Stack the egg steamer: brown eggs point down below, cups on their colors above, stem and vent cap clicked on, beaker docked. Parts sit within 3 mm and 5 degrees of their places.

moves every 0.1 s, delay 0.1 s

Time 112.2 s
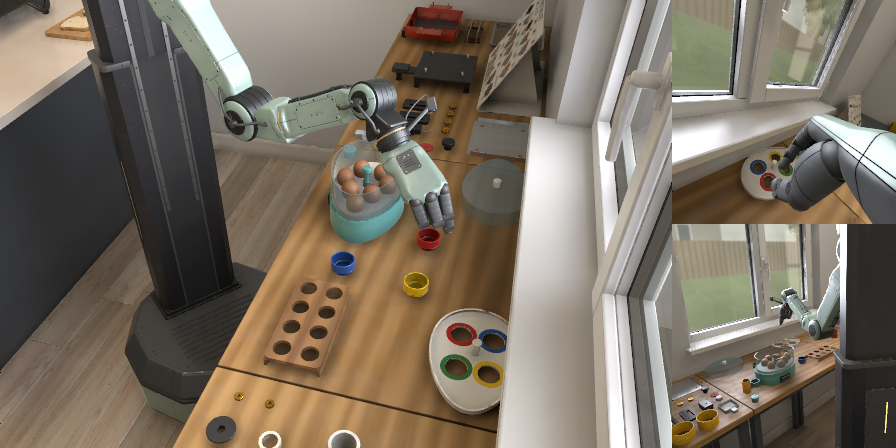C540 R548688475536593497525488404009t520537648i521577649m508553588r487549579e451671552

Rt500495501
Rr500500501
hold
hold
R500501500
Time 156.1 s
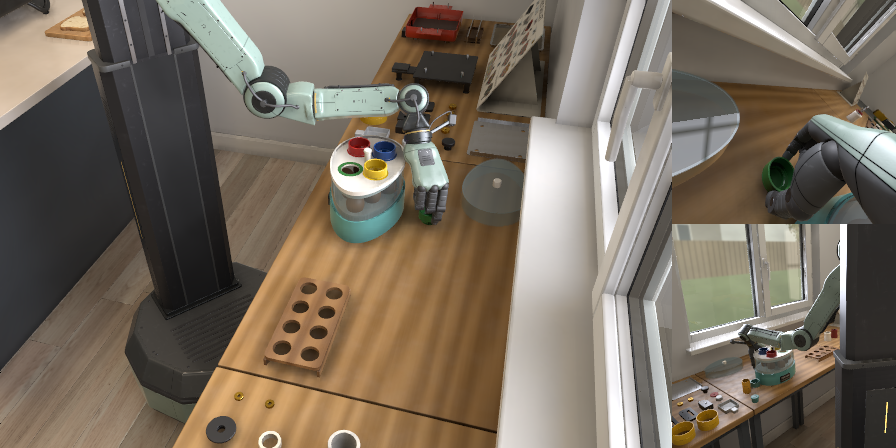C540 R553735547499600500522500402031t519522649i519591650m508553589r487549580e457674582

Rt500506499i501493499m500500497r500500497
Rt501511498i502489498m500500496r500500496
Rm500500496r500500496
Rt501513498i501488498m500500496r500500497
Rm500500496r500500497
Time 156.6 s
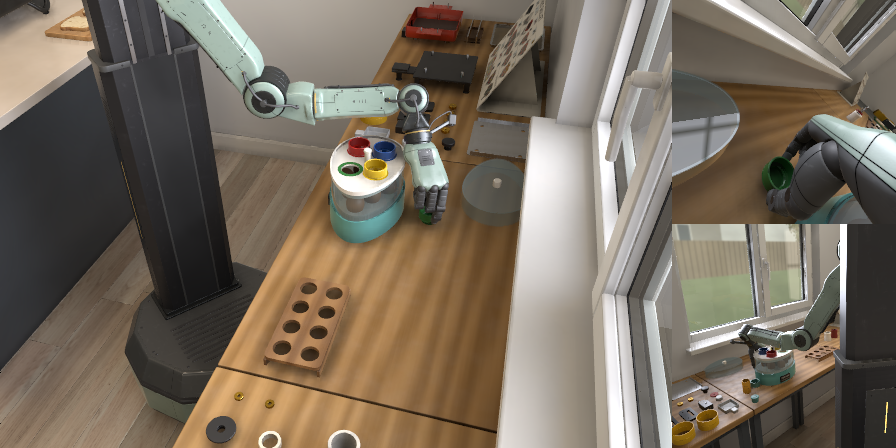C540 R553735547499600500522500402029t519523648i520589649m508553584r487549575e457674582

Rm500500496r500500497
R500498500m500500496r500501497
R500488499i502488499m500500496r500501497
R499476498
R498462495m500501497r500501497
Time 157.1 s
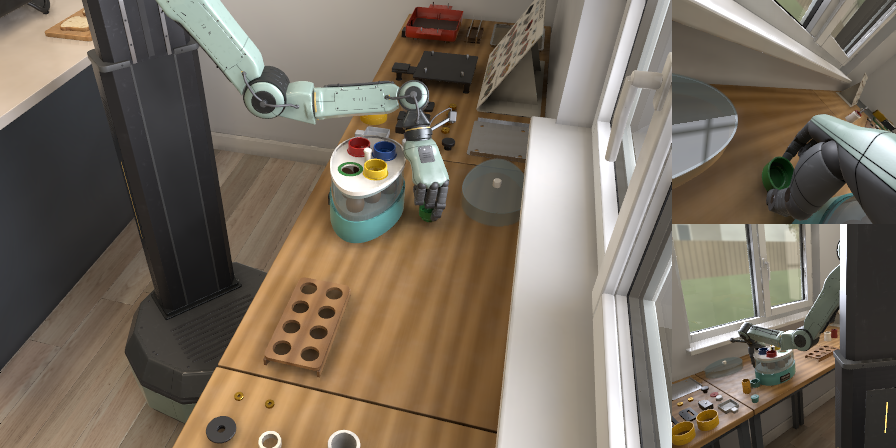C540 R553729547500600500522500402029t519523648i520590650m508553578r487550570e457674582

R496452491
R491447488500499500500
R484446487500498500500r500501499
R476449485500498501500
R470454483500497501500
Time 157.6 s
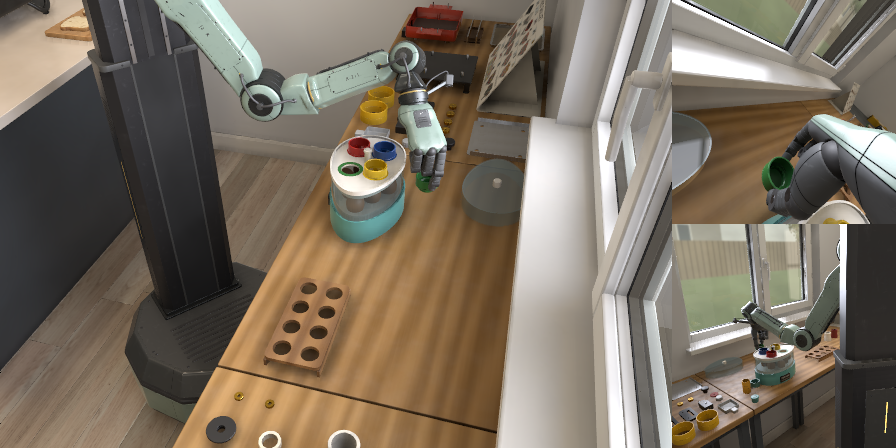C540 R546701541500600500524500403030t519523648i520589650m508554576r487551567e455675579

R462461483500497501500
R455467485500497501500
R450475488500496501500
R446483493500495501500
R446493506500496501500
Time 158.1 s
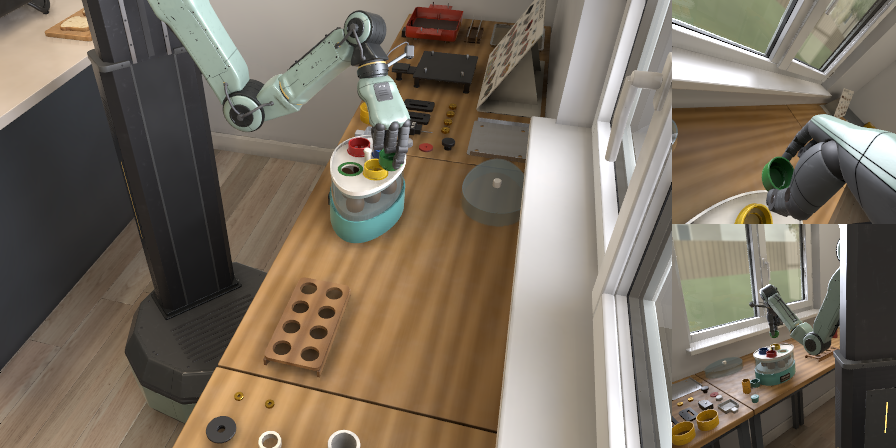C540 R521685534501600500532500405030t519523648i520589650m508554576r487551567e442681577

R451503519500496502500
R466514534500497502500
R482521542
R493526531
R499526515
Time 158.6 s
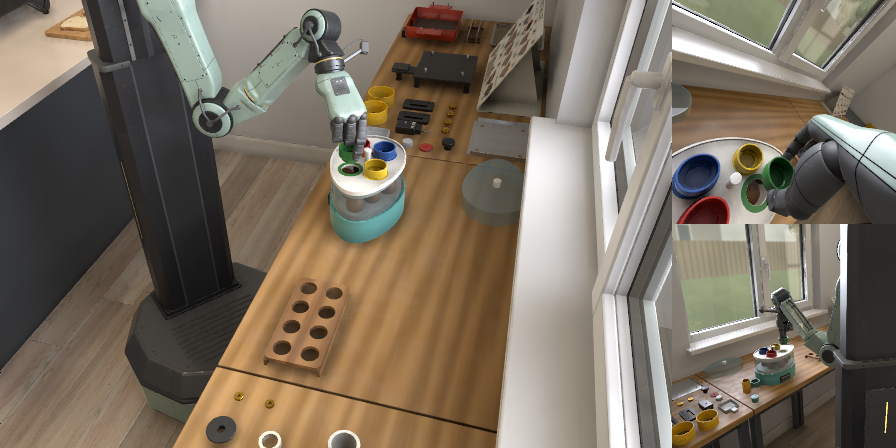C540 R505692549500600499535499406030t519523648i520589650m508554576r487551567e423688584

R501517504
hold
R500500500500499500500
Rt502513498i501488498
hold
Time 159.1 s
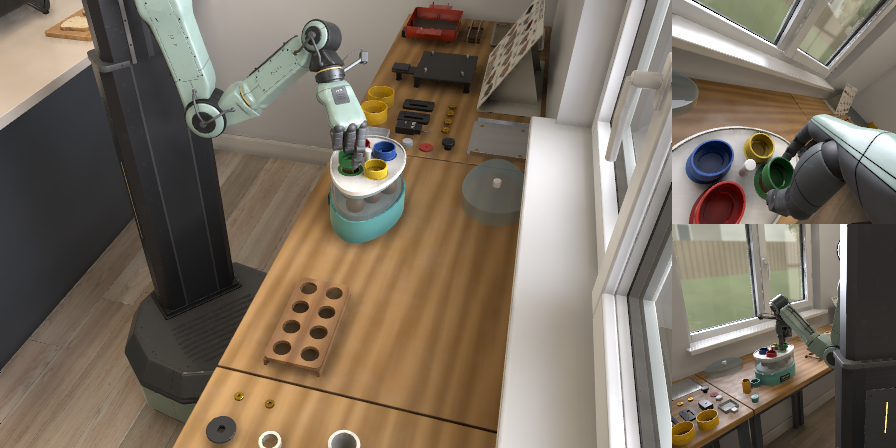C540 R505696551499600499536500407030t519523648i520589650m508554576r487551567e420688584

hold
hold
R500502500
R500503501
R500503501
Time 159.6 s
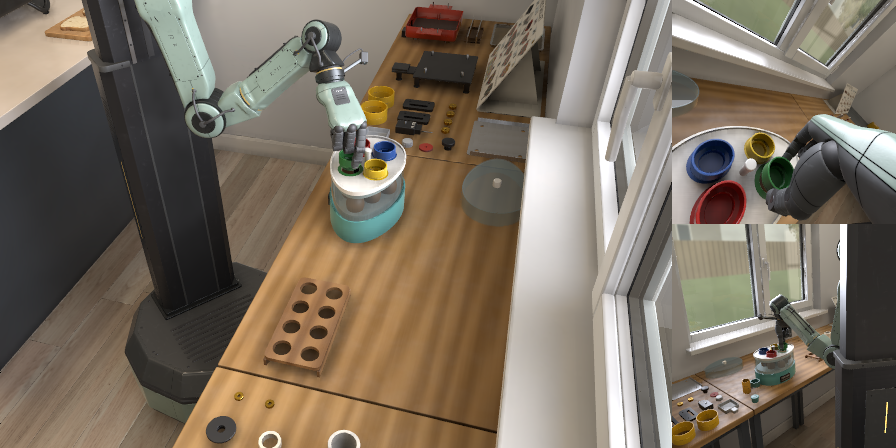C540 R505697551499600500536500407030t520523648i519589650m508554576r487551567e420688584

R500503500
R500505499
R500507499
R500508500
R500508501
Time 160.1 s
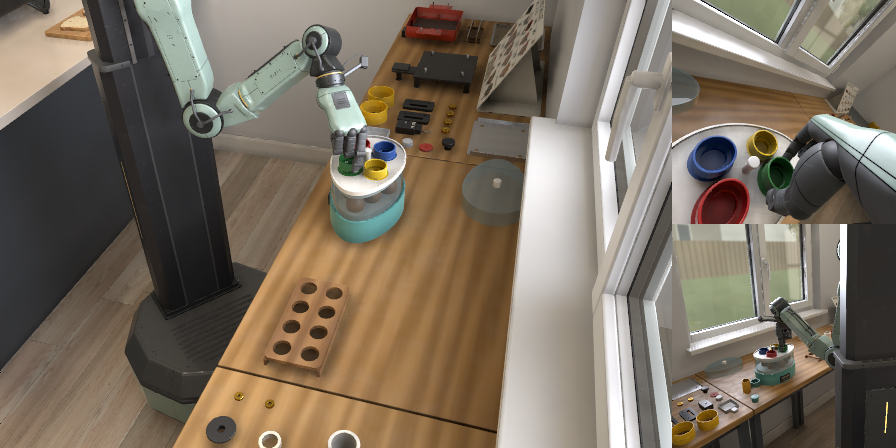C540 R505700551499600499536500407030t520523648i519589650m508554576r487551567e418689584

hold
R500501500t500509499i501491499
Rt500503500i500497500
Rt500499500i500501500
hold
Ri500501500
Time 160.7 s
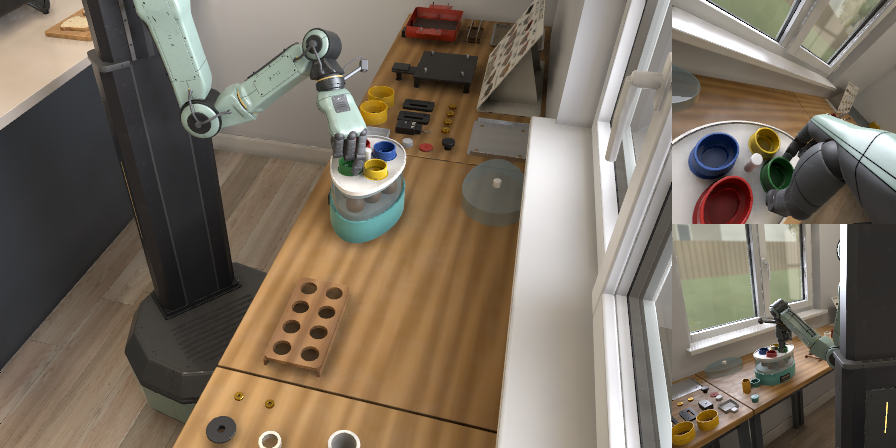C540 R505702551499600499536500407033t520521649i519591650m508554576r487551567e418689585

Rt500499500i500501500
Rt500497500i500503500
Rt500496500i500504500
Rm500499503r500499503
Rm500499508r500499506
Rm500498509r500499506
Rm500500508r500499507
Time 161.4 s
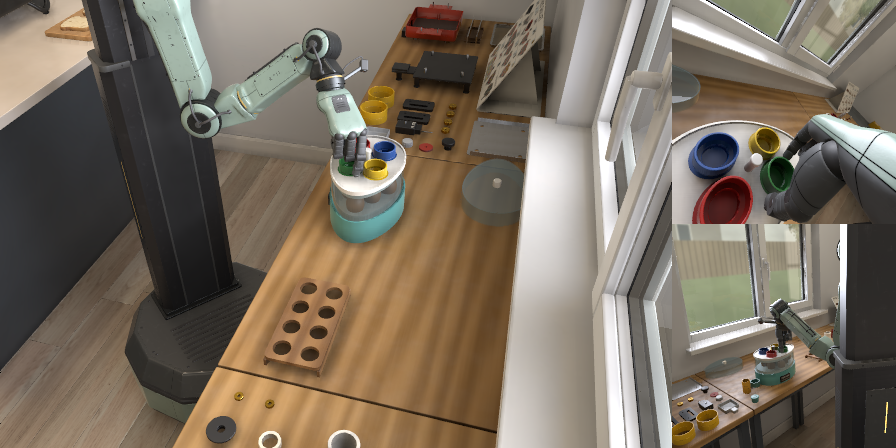C540 R505702551499600499536500407038t520517649i519595650m508552583r487550573e418689585

Rm500500505r500499506
Rm500500504r500499505
Ri501500500
R500497500t500502500i501498500
R500482502501500499500t499500500i500499500
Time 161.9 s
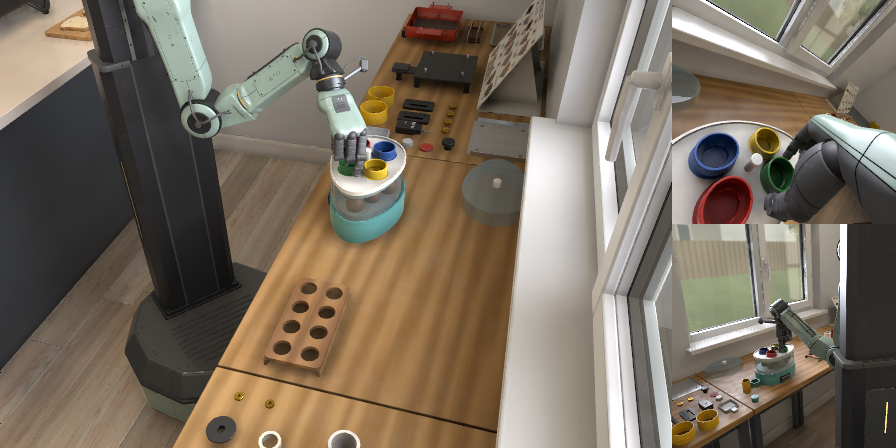C540 R505701551499600499536500407037t520517649i520595650m508552589r487549579e418689585

R499468507501500498500t500504500i500496500m500500499r500500499
R498471527503501493500t500501500i500499500m500501500r500499500
R498481548505501488500i500499500
R497493558505501487500t500505500i500495500m499500500r500500499
R497502560505500487500t500501500i500498500r500501500
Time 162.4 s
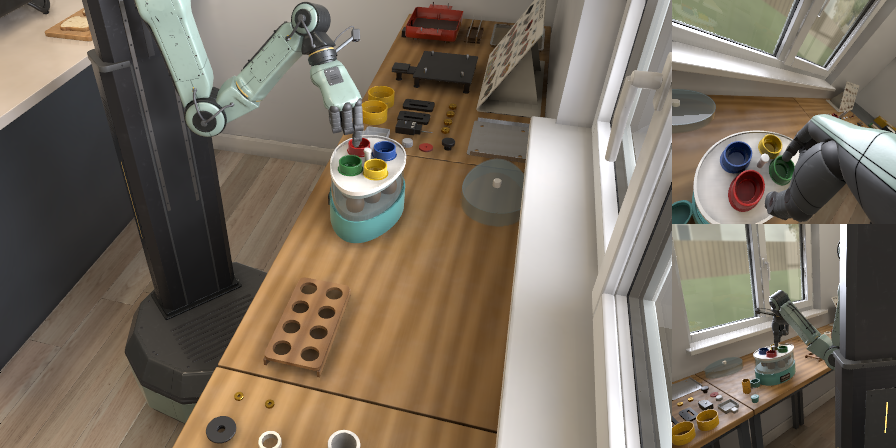C540 R505689569515599505535499406033t520520649i519592650m508553589r487548579e417689587

R498509559505500488500t500501500i500498500
R498514557505500489500i500501500m500500501r500500501
R498520557505500490500
R498525557505500491500
R499532554505500492500
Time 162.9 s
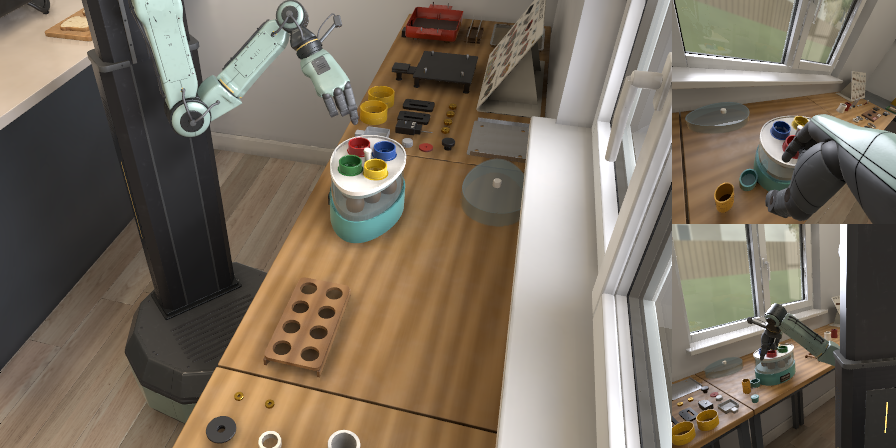C540 R505697601535593512534499406031t520521649i520591650m508552590r487549580e405690587

R499540548504500493500
R499548537503500495500
R499555526502499497500
R499551514
R499541505
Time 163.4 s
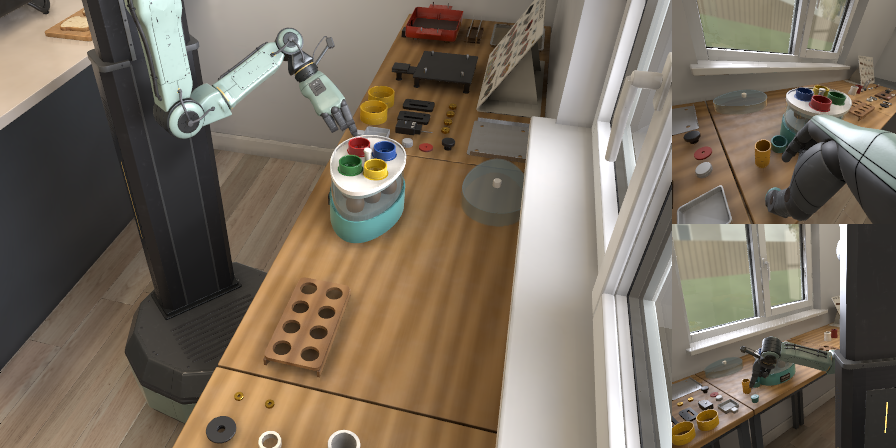C540 R505722619543589515534499406031t520521649i520591650m508552590r487548580e401690585

R499525501
hold
hold
hold
hold
R500507500
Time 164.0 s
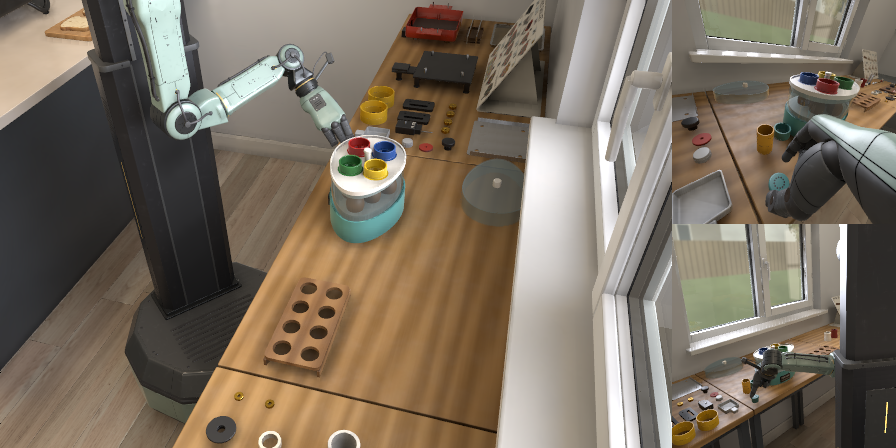C540 R505729620543589516534500406031t520521649i520591650m508552590r487548580e400690584

R500514500
R499516499
R499515500t500502500i500498500
R500510500t500505500i500494500
R500504500t500509500i500491500
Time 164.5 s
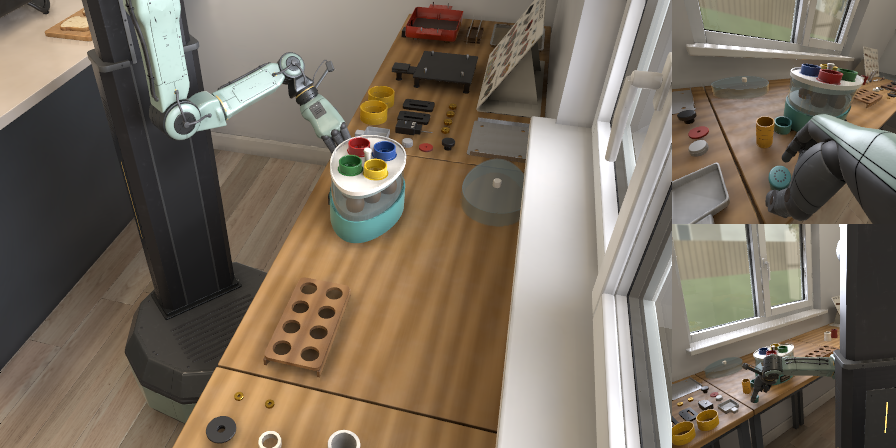C540 R504736620543589516534500406030t520522649i520590650m508552590r487548580e400690583

R500501500t500510500i501490500
R500501500t500510500i500494500
Rt500499500i500498500
Rt500503499i500493498m500500498r500500499
Rt500508498i501488497m500500496r500500496
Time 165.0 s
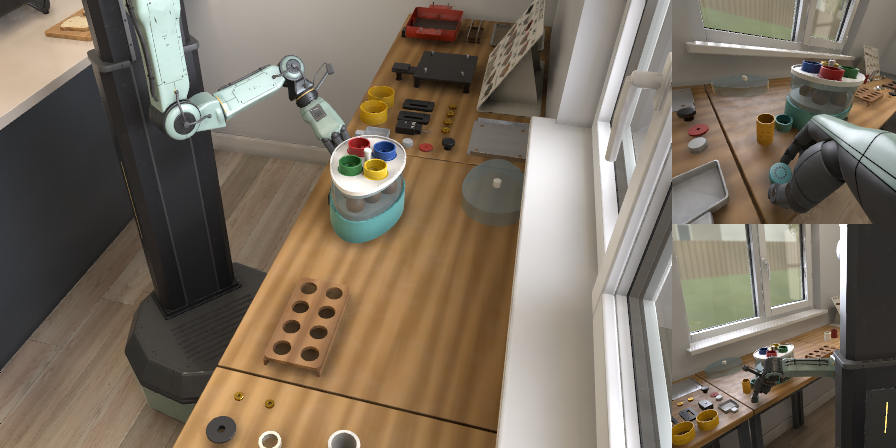C540 R504736620543589516534500406020t520529649i520583651m508552590r487548580e400690583

Rt501512497i502487497
Rt501512497m500500496r500500496
Rt501514497i502487497m500500496r500500497
Rt501513497m500500496r500500497
Rm500500496r500501497
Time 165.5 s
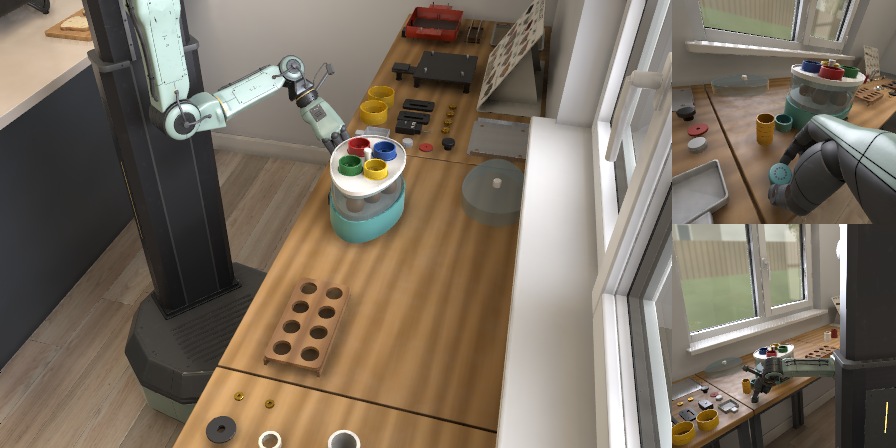C540 R504737620543589516534500406018t520530648i521581650m508553583r487549574e400690583

R500497500
R500486500m500500496r500501497
R502473499
R511459494m500501497r500501497
R522450488500501500500
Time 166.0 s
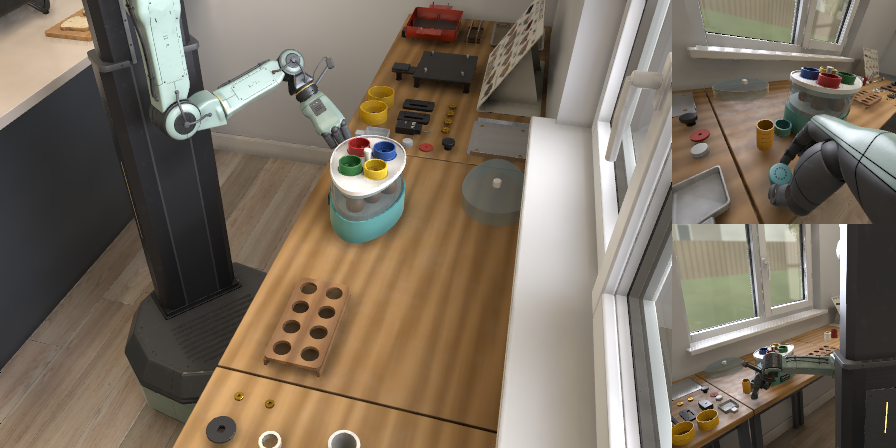C540 R505728619543589516534500406018t520530648i520581650m508553578r487550570e401690585

R534454481500502500500
R543464476m500501499r500501499
R549473472500502500500
R552481470
R554487469499502500500
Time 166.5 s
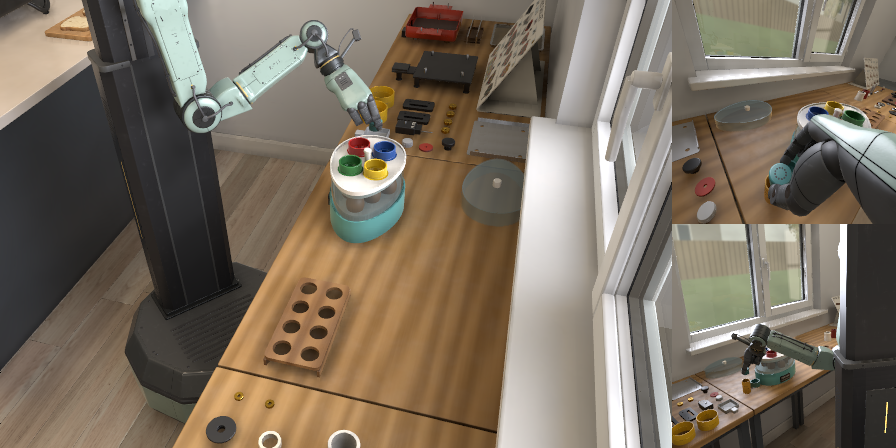C540 R527707607542589516532501405019t520530648i520581650m508554576r487551567e419688593

R555492469499503499500
R555496469
R555499468499502499500
R555502468500502499500
R555505469500502499500
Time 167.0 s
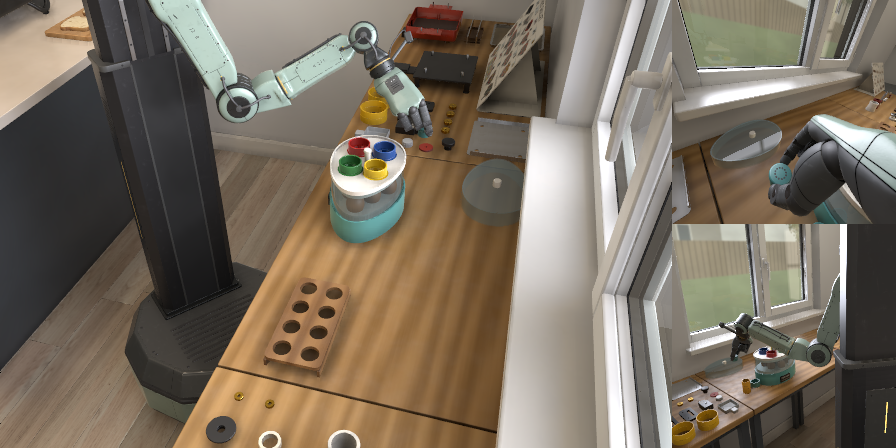C540 R558704590543589513529501404019t520530648i520581650m508554576r487552567e444681593

R551509471499502499500
R548511473499502499500
R542513476500502499500
R536515479
R532517482500501499500
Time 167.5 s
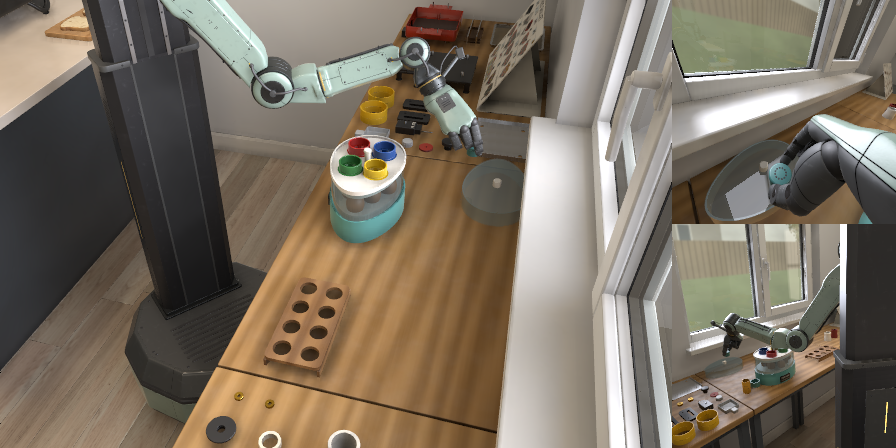C540 R585709574543589512526501403019t520530648i520581650m508554576r487552567e465669590

R527521485
R520526490
R511522494
R504511499
R500503501500501500500
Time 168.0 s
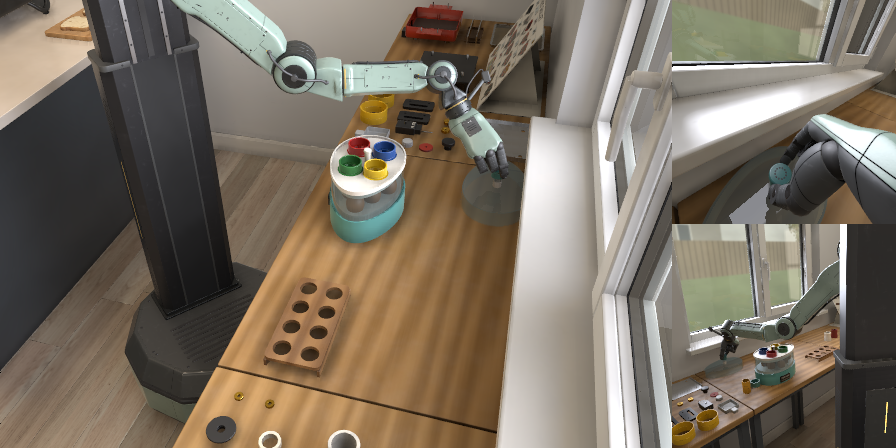C540 R596720568544589512525501403019t520530648i520581650m508554576r487552567e474660588

hold
hold
hold
hold
hold
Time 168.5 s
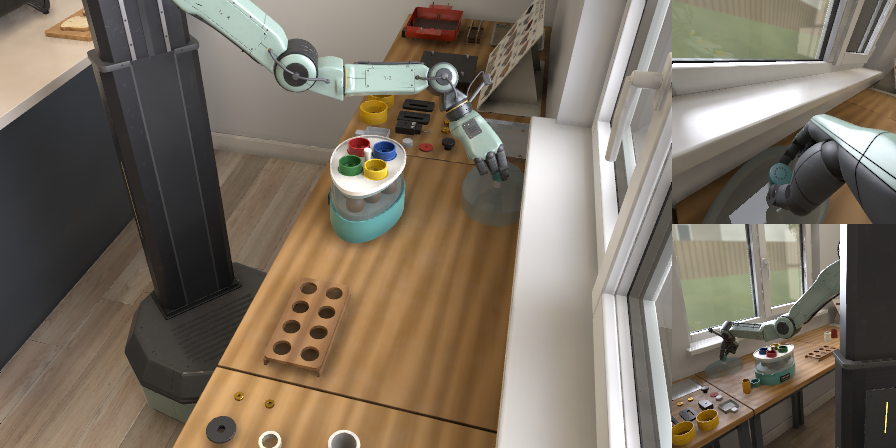C540 R596720568544589511524501403019t520530648i520581650m508554576r487552567e475660588

hold
R499501500
R500503500499500499500
R500503500
R500502500
R500502500
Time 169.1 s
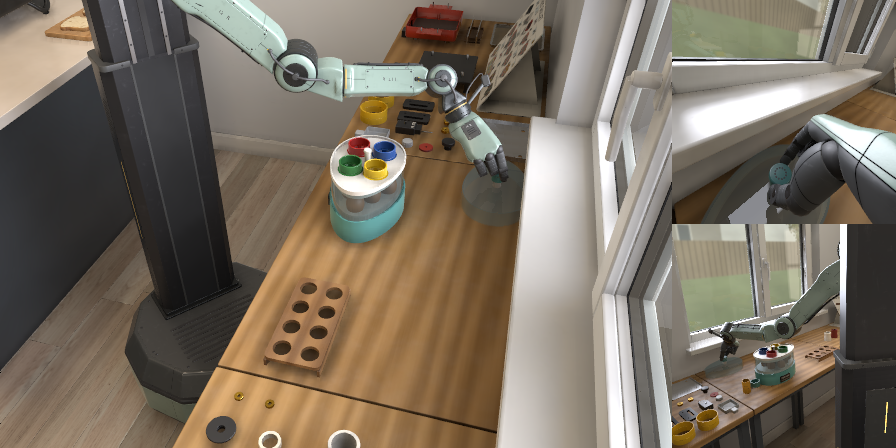C540 R596721568544589511524500403019t520530648i520581650m508554576r487552567e474660588

R500503500
R500504500
R500505500
hold
hold
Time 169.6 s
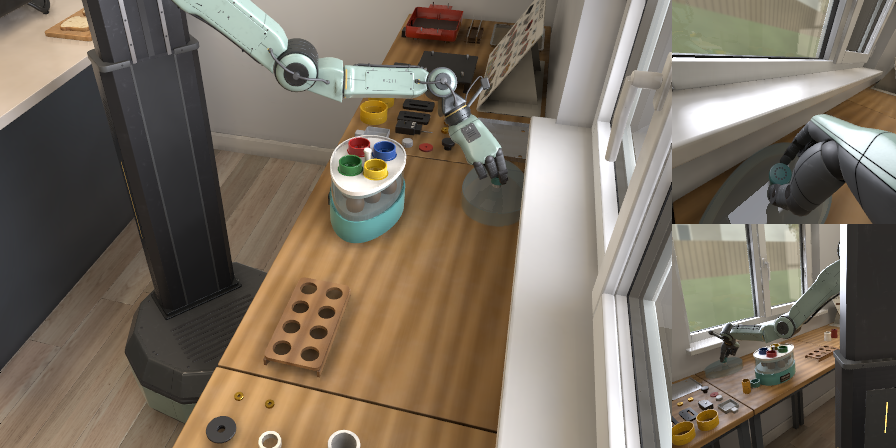C540 R596724568544589511524500403019t520530648i520581650m508554576r487552567e475660588

hold
hold
hold
R500503500
R500506500t502510498i501490498
R500505499t500503499i500497499
